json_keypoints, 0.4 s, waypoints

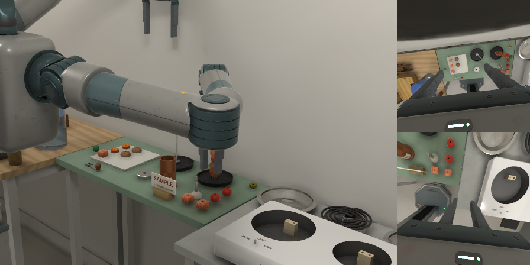R 377 -460 201, 0 0 -100, 0 -100 0, 40. L 723 68 498, 0 0 -100, 0 -100 0, 128. Camera -659 -1256 746, 73 60 -32, 64 -77 2
{"right": {"points": [377.2, -460.0, 321.5, 377.3, -430.1, 201.5, 377.1, -489.9, 201.5]}, "left": {"points": [723.3, 67.6, 618.5, 723.1, -6.4, 498.4, 723.0, 141.6, 498.5]}}

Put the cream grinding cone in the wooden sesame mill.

{"right": {"points": [470.1, -351.2, 266.6, 470.0, -321.7, 146.5, 469.9, -381.6, 146.7]}, "left": {"points": [723.5, 66.6, 618.6, 723.2, -7.2, 498.4, 723.3, 140.8, 498.7]}}
